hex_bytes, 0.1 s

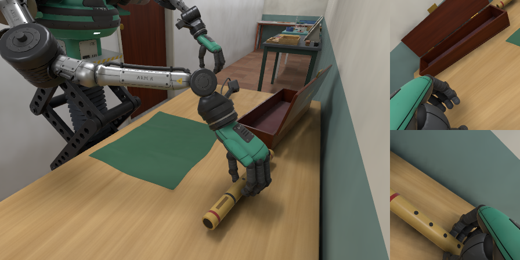R 114 325 375, 0 100 -1, 83 0 -55, 23, tips 16 27 124, 20 65 126, 4 65 125, -13 63 122, -27 61 109. L 63 233 943, -1 100 0, -85 -1 53, 36, tips 15 -22 125, 21 -73 125, 4 -73 125, -12 -73 122, -27 -75 109. Base. Camera 1134, 1 48 88, 100 -2 0

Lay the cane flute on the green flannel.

8027FC759800800800EA78008008008008008008008008008008008008008008008008008008008008009EB800800800800800800800800800800800800800800800800800800
